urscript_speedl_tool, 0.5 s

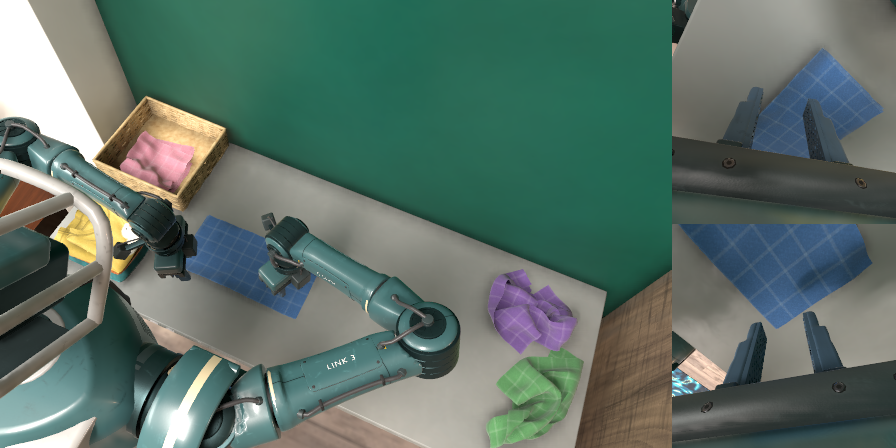R -46 1041 432, -1 100 2, 74 -1 67, 37. L -263 1048 472, 7 100 5, -7 -4 100, 40. Base. Camera 1911, 4 88 48, 100 -5 0

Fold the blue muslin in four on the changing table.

speedl(in_tool([0.056, 0.039, -0.004, 0.04, -0.02, 0.56]), a=5) # right
rq_move(163) # right
speedl(in_tool([-0.048, -0.015, 0.001, 0.02, -0.01, -0.56]), a=5) # left
rq_move(155) # left
set_base([0.000, 0.000, 0.000])
